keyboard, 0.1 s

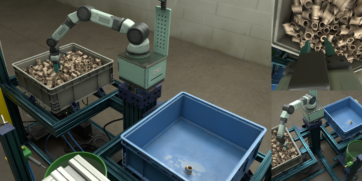R -573 926 1707, 0 100 0, -2 0 100, 50. Camera 1885, 0 55 84, 100 -1 0

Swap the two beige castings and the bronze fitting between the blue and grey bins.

> d3 w5 q4
